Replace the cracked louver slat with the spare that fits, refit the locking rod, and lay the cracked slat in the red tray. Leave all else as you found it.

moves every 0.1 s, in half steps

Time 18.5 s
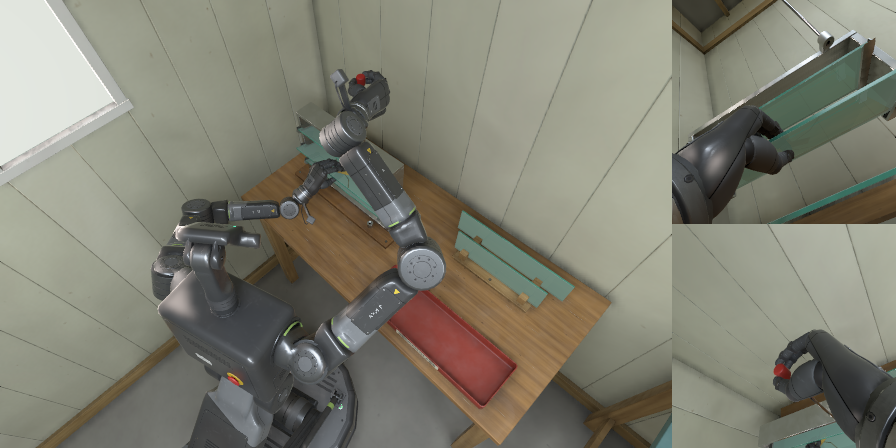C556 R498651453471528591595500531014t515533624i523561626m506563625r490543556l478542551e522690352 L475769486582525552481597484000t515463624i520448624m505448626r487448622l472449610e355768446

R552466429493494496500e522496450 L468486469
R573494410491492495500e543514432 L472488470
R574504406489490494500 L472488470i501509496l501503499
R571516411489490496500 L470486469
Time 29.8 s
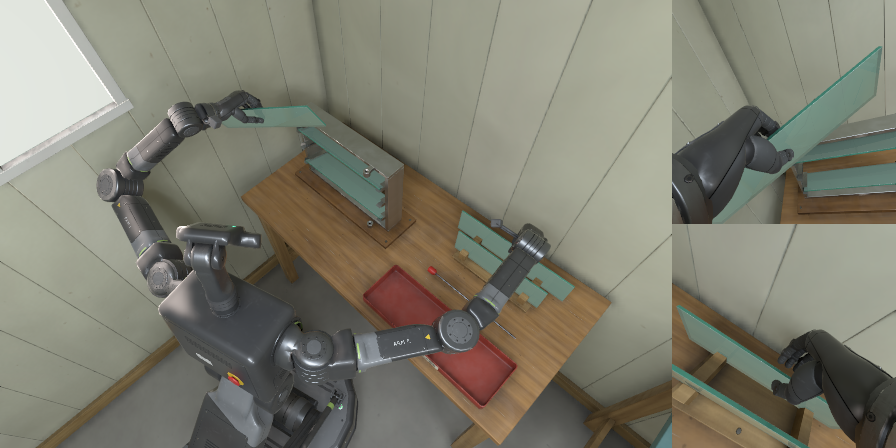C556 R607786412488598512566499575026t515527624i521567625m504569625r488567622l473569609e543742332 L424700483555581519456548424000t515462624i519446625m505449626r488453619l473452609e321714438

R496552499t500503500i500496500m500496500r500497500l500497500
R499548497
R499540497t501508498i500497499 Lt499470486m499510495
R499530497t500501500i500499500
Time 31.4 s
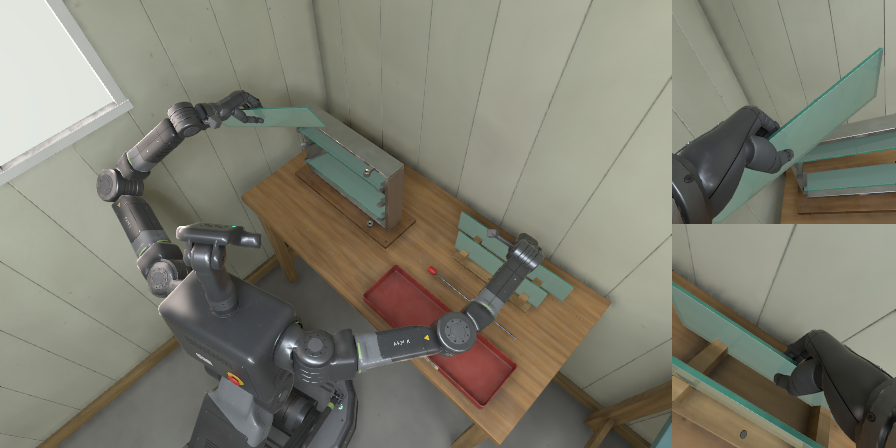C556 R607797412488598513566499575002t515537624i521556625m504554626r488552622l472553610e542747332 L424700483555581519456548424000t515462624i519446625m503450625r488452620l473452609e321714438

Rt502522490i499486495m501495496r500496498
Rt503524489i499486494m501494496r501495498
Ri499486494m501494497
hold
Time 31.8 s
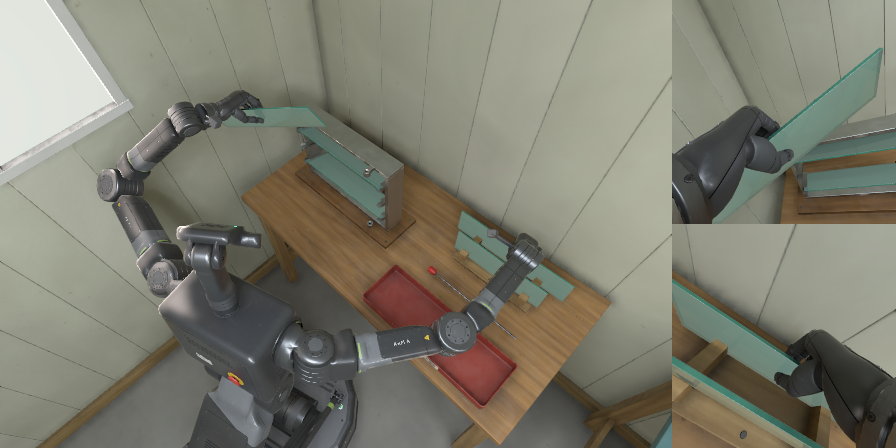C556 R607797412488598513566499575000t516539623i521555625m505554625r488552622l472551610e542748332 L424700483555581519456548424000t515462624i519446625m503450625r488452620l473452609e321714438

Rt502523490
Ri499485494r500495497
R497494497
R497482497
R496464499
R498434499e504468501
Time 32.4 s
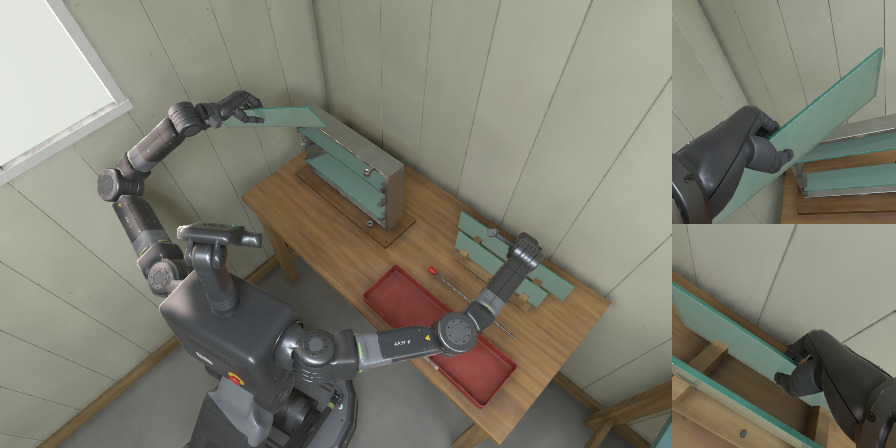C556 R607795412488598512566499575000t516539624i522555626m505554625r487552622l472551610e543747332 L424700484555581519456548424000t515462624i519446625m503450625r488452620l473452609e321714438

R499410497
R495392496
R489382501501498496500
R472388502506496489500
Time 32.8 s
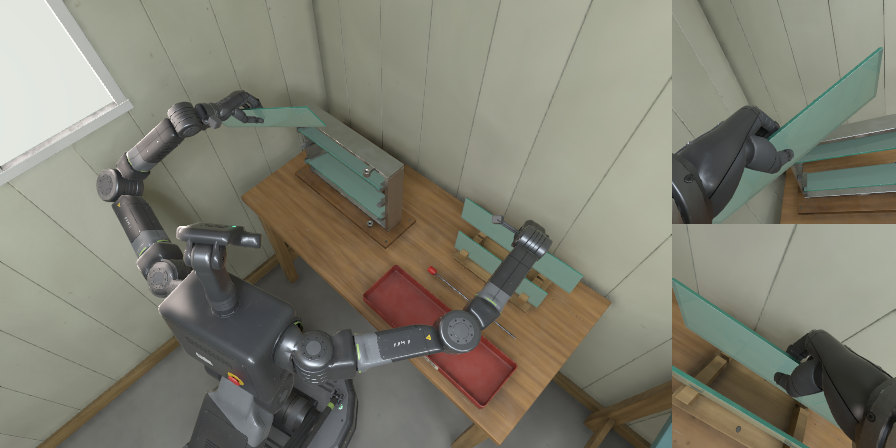C556 R607776412489599513566498575000t516539624i522555626m505553625r487551621l472551610e543738331 L424700483555581519456548424000t515462624i519446625m503450625r488452620l473452609e320714438

R450408499511494480500
R431436492515494473500 Lt498470486r500501499
R422454494517492468500
R415468496517490468500e495498417
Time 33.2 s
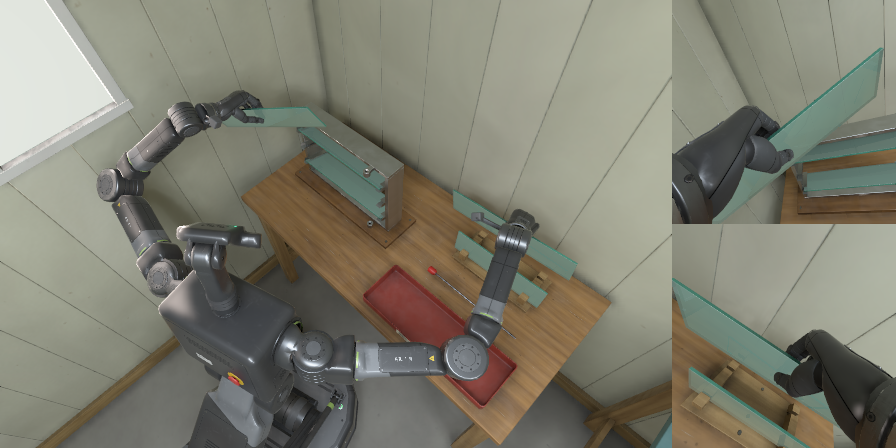C556 R596763412506598521561480577000t516539624i522555626m505553625r487551621l472551610e544737314 L424700483555581519456548424000t514462624i519446625m503450626r488452620l473452609e320714438

R411472496519490468500m500496498
R404484490522490469500
R401502481525488474500
R398520471526484479500
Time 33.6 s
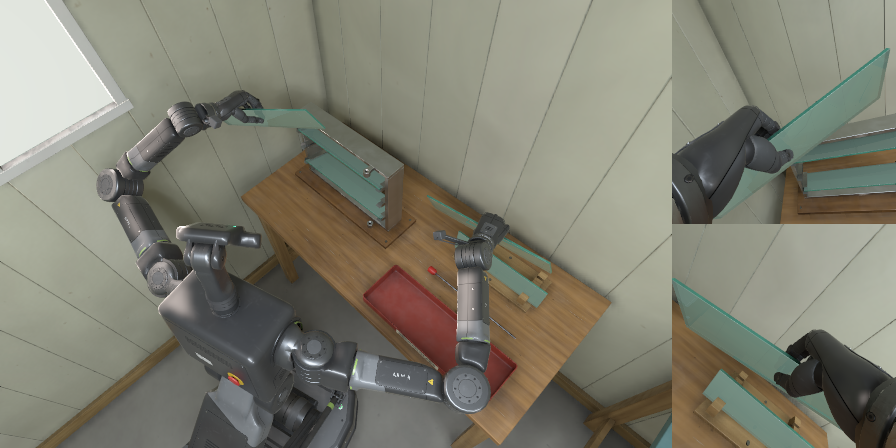C556 R578760411525590537548456575000t516539624i522555626m505553625r487550621l472551610e542737297 L424700484555581519456548424000t514462624i519447625m503449626r488451620l473452609e321714438

R400532464526484483500
R408538466525486487500
R417536469523486488500
R425532472521488488500
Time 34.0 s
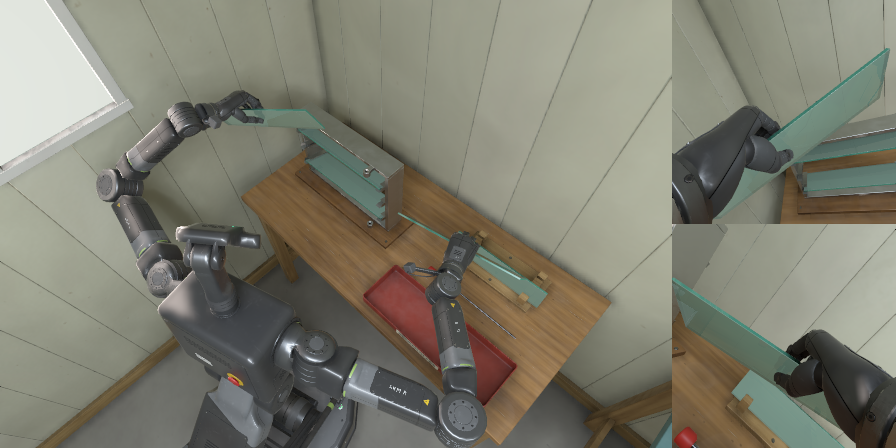C556 R560768405530579554535438570000t516539624i522554626m505553625r487550621l472551610e537736283 L424700483555581519456548424000t514462624i519447625m503449626r488451620l473452609e321714438

R425532472521488488500
R425532472523488488500
R420530474523488488500
R407528483525488487500t501523490i498484493r501496498
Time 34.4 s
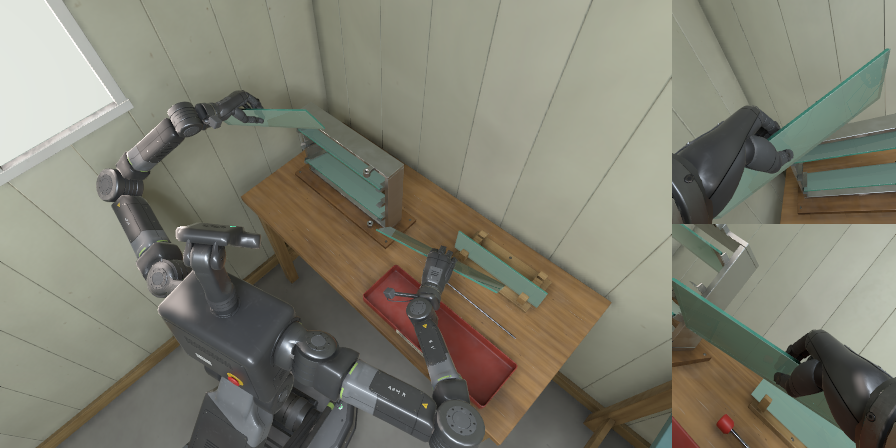C556 R544775400531567568524426562000t516539624i522554626m505553624r487550621l472551610e535735279 L424700483555581519456548424000t514462624i519447625m503449626r488451620l473452609e321714438

R396520498526488485500
R391508519526492485500
R393496537523496486500
R398488549521498488500e521576597
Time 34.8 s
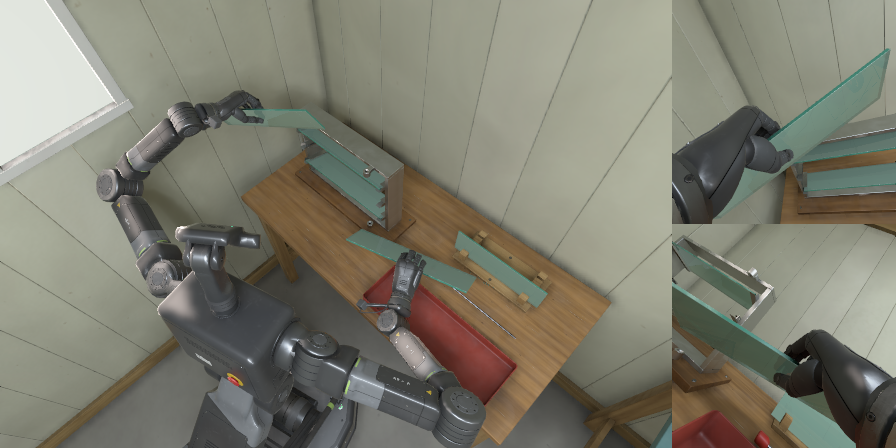C556 R523777404532550580513414549000t516538624i523553625m505553624r487550621l472551610e539744288 L424700483555581519456548424000t514462624i519447625m503449626r488451620l473452609e321714438

R399484553519500487500e517576611 Lt499470485r500501500
R402480557519500487500m500497499
R402482557518500489500
R402482557518502491500
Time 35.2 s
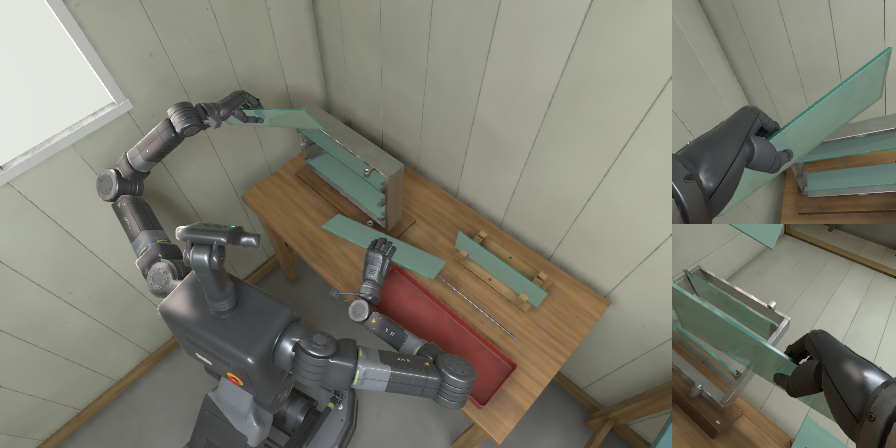C556 R503774416536537586506407537000t516538624i523553625m505553625r487550621l472551610e540761311 L424700484555581519456548424000t514462624i519447625m503449626r488451620l473452609e321714438

R403480559518502491500e464578623
R408478563515504492500e454564622
R411472568513506494500e443556625
R416468572508508496500e434546620
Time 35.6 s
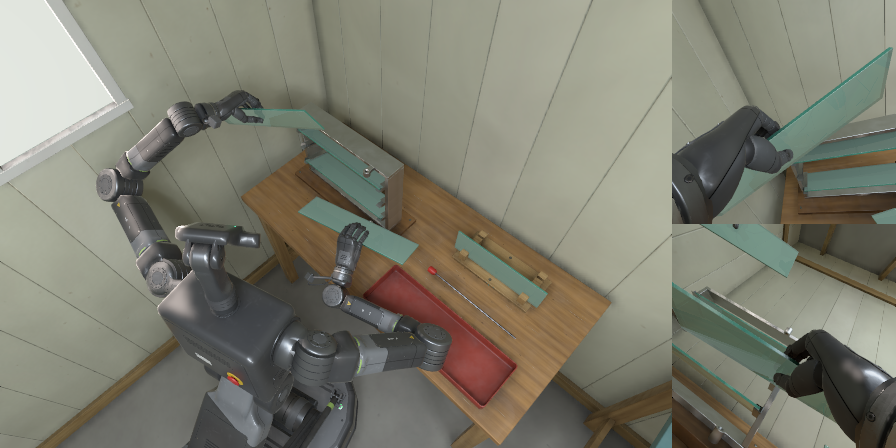C556 R484770429541525588501404527000t516538624i523553625m505552625r487550621l472551610e531776337 L424700484555581519456548424000t514462624i519447625m503449626r488451620l473452609e321714438

R419468577504510495500e426536619
R424466579503512497500e421522615
R427464577503512499500e414514609
R424464579503512499500e409506601
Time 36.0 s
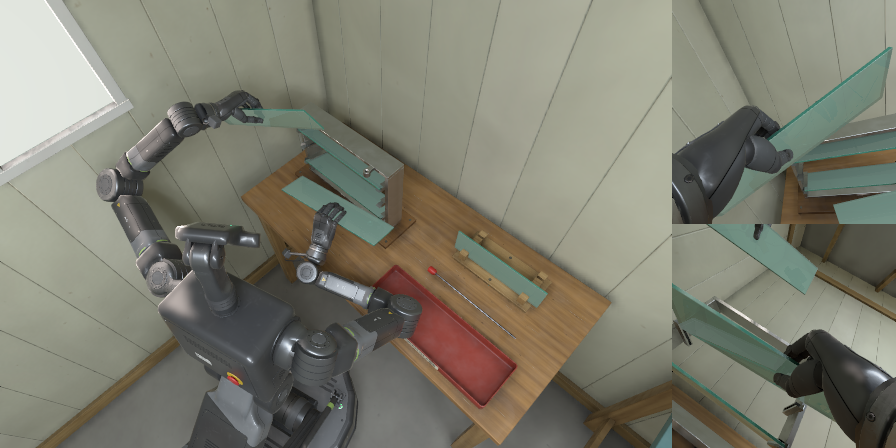C556 R469764446549523584502403525000t516537624i523553625m505552625r487550621l472551610e514781361 L423700484555581519456548424000t514462624i519447625m503449626r488451620l473452609e321714438

R427466575503512499500e408496590
R434466569503512499500e412490577
R446472556503508499500e427488558 Lt500470486r500503499
R462478540503506499500e445488539
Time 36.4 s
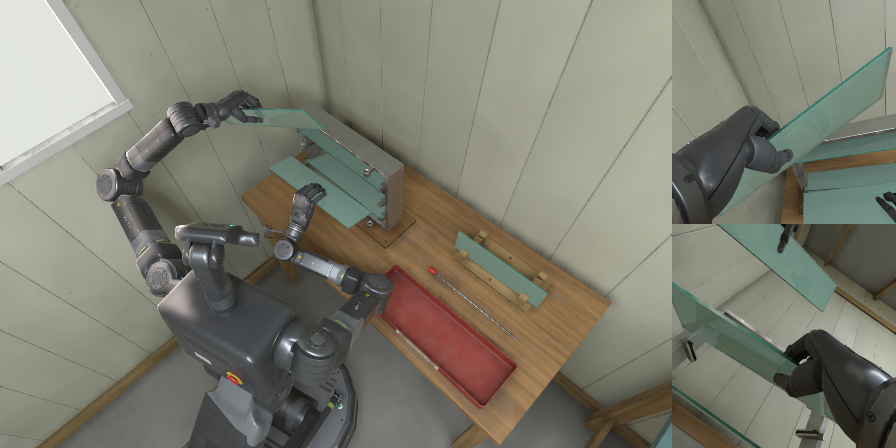C556 R455758461556521580502403524000t516537624i523553625m505552625r487550621l472551610e497780377 L423700484555581519456548424000t514462624i519447625m503449626r488451620l473452609e321714438

R478486522t500525489m500498499r501496498e467492525
R491490508500502500500
hold
Ri496484492
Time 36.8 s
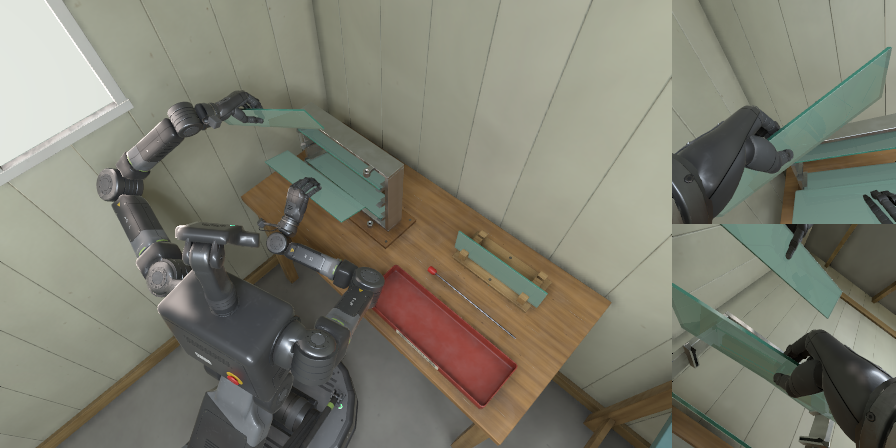C556 R452757464558521579503403524000t516538624i523553625m504553625r487550621l472551610e492779380 L423700484555581519456548424000t514462624i519447625m503449626r487451620l473452609e321714438

R499496496
Ri498485493
Ri503488495r501497499
hold
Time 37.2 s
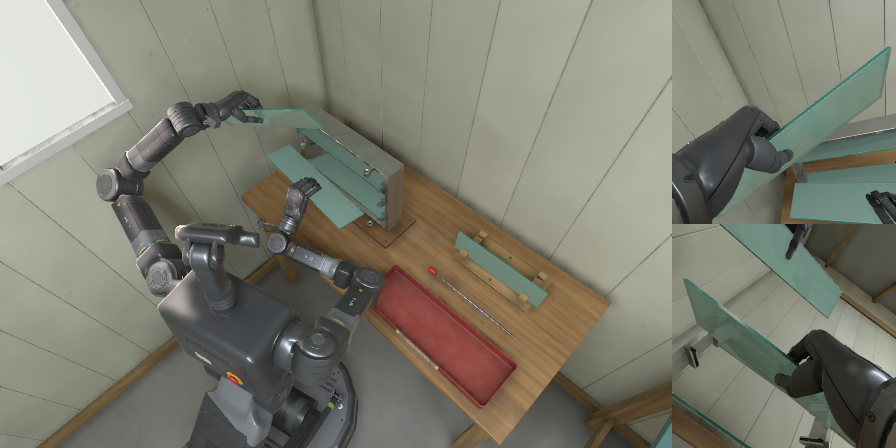C556 R452757464558521579503403524000t514538624i518554625m504552624r488548620l472551610e492779380 L423700484555581519456548424000t514462624i519447625m503449626r487451620l473452609e321714438

Ri502486494r501500500
hold
hold
R502494494
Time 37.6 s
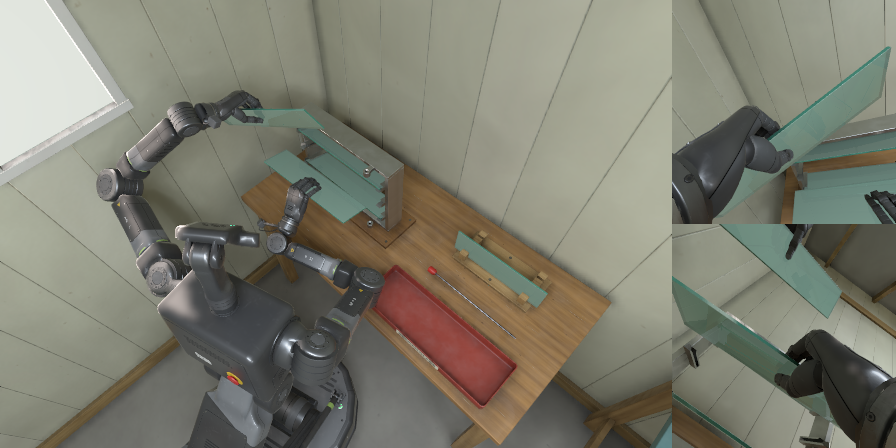C556 R452757464558521579503403524000t515538624i520553625m504553625r488551621l472551610e492779380 L423700484555581519456548424000t514462624i519447625m503449626r487451620l473452609e321714438

hold
hold
hold
R513498506501500503500
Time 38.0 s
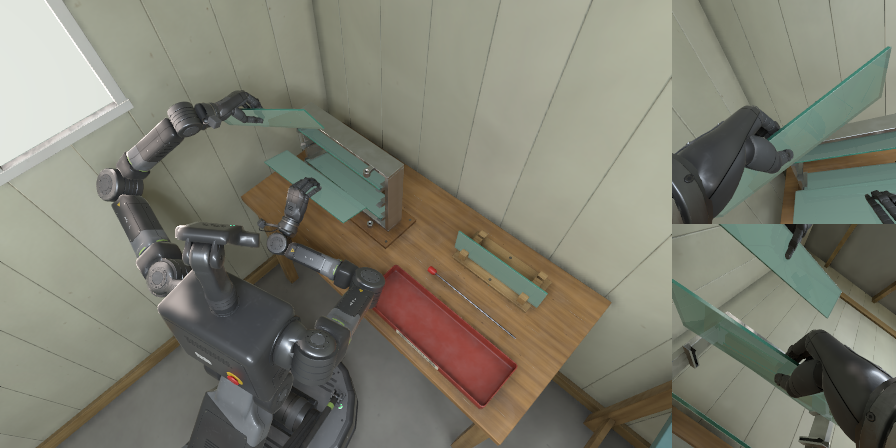C556 R452757464558521579503403524000t515538624i520553625m504553625r489551621l472551610e492779380 L423700484555581519456548424000t514462624i519447625m503449626r487451620l473452609e321714438

R525502519501500504500
R543506531500502506500
R551510537499504508500
R547512536499504508500e506492500
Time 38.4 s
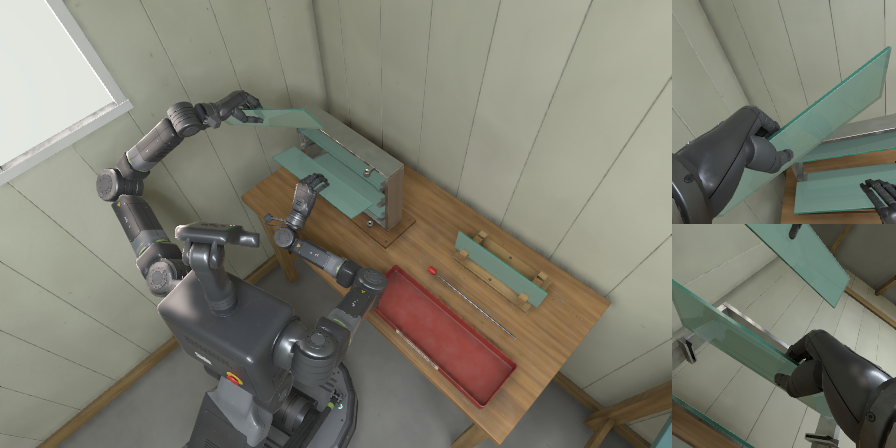C556 R460759470558523578507403524000t514538624i520553625m504553625r489551621l472551610e494779379 L423700484555581519456548424000t514462624i519447625m503449626r487451620l473452609e321714438

R534514526500502506500e504492501
R517516512
R509522505t503525489i500486494r500498499
R512518508
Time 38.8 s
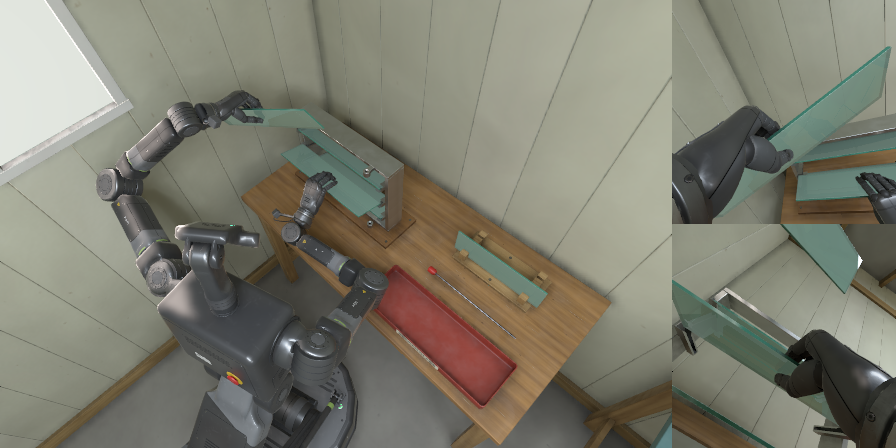C556 R465764475558525578510403524000t515538624i520553625m504553625r488551621l472551610e495779379 L423700484555581519456548424000t514462624i519447625m503449626r487451620l473452609e321714438

R520510515
R531508522
R537508529
R543510537
